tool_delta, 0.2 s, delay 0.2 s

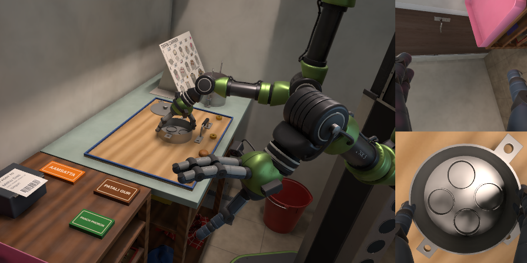R -17 619 1109, -16 94 29, 90 2 43, 126, tips 0 -73 145, 12 79 144, -12 78 143. L 38 339 367, -87 34 -36, 31 94 13, 126, tips 0 75 145, 12 -74 147, -12 -74 147. Base. Camera 663, 6 49 87, 99 -12 0

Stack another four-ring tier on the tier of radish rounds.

R543525465500500500494t500540507i500459509m500473508 L501500500 B500500500
